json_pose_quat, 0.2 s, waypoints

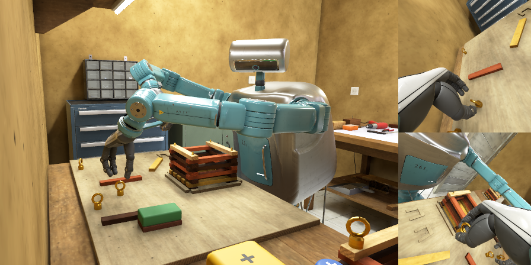R 504 -89 173, 0 0 -100, -37 93 0, 9, tips 16 34 124, 21 58 125, 4 57 125. L 707 95 82, 0 0 -100, -50 87 0, 38, tips 15 -20 124, 21 -73 125, 4 -73 126. Base. Camera 877 891 338, -46 -87 -18, -89 46 1
{"right": {"position": [0.504, -0.089, 0.173], "rotation": [0.001, 0.187, -0.982, 0.001], "gripper": 0.009, "thumb": [0.016, 0.034, 0.124], "index": [0.021, 0.058, 0.125], "middle": [0.004, 0.057, 0.125]}, "left": {"position": [0.707, 0.095, 0.082], "rotation": [0.000, -0.258, 0.966, 0.003], "gripper": 0.038, "thumb": [0.015, -0.020, 0.124], "index": [0.021, -0.073, 0.125], "middle": [0.004, -0.073, 0.126]}, "base": [0.000, 0.000, 0.000]}

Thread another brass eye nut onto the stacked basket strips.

{"right": {"position": [0.504, -0.029, 0.173], "rotation": [0.000, 0.314, -0.949, 0.000], "gripper": 0.000, "thumb": [0.016, 0.046, 0.120], "index": [0.020, 0.050, 0.122], "middle": [0.005, 0.053, 0.123]}, "left": {"thumb": [0.015, -0.021, 0.124]}}
